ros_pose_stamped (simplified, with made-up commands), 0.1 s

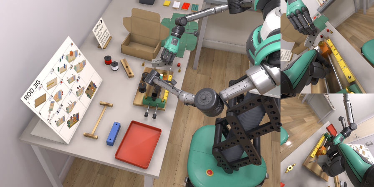R 463 -125 116, 24 11 -96, -6 99 10, 26, tips 14 26 124, 21 66 125, 4 67 126, -12 64 121, -28 64 109. L 487 39 34, 0 0 -100, -4 100 0, 0, tips 15 -39 124, 17 -50 125, 7 -44 68, -10 -42 61, -21 -40 55. Base. Camera 315 1056 1157, 17 -64 -75, -96 -27 1
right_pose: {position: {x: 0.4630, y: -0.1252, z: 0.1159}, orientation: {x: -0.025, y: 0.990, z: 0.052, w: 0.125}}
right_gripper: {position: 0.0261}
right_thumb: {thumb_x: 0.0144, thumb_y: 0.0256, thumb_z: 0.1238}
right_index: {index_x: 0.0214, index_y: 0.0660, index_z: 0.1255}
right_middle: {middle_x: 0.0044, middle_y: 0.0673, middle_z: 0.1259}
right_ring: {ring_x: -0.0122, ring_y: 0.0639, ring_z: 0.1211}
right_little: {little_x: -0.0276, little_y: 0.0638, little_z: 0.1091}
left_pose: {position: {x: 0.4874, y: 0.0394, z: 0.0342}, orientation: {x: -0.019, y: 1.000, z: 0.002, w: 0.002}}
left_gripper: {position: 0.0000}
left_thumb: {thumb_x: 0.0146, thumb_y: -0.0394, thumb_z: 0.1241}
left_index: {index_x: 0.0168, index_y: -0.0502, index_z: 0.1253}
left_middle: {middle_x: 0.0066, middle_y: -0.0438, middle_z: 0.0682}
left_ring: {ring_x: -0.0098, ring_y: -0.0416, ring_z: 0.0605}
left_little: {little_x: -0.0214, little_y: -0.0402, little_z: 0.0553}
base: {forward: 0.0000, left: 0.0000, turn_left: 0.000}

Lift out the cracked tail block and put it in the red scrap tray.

right_pose: {position: {x: 0.4592, y: -0.1244, z: 0.1108}, orientation: {x: -0.027, y: 0.991, z: 0.053, w: 0.123}}
right_gripper: {position: 0.0107}
right_thumb: {thumb_x: 0.0166, thumb_y: 0.0507, thumb_z: 0.1149}
right_index: {index_x: 0.0204, index_y: 0.0506, index_z: 0.1208}
right_middle: {middle_x: 0.0040, middle_y: 0.0590, middle_z: 0.1226}
right_ring: {ring_x: -0.0122, ring_y: 0.0619, ring_z: 0.1211}
right_little: {little_x: -0.0277, little_y: 0.0639, little_z: 0.1091}
left_pose: {position: {x: 0.4853, y: 0.0403, z: 0.0241}, orientation: {x: -0.019, y: 1.000, z: 0.002, w: 0.000}}
left_thumb: {thumb_x: 0.0157, thumb_y: -0.0440, thumb_z: 0.1229}
left_index: {index_x: 0.0178, index_y: -0.0470, index_z: 0.1243}
left_middle: {middle_x: 0.0066, middle_y: -0.0439, middle_z: 0.0689}
left_ring: {ring_x: -0.0100, ring_y: -0.0413, ring_z: 0.0607}
left_little: {little_x: -0.0212, little_y: -0.0397, little_z: 0.0557}
base: {forward: 0.0001, left: -0.0001, turn_left: 0.000}
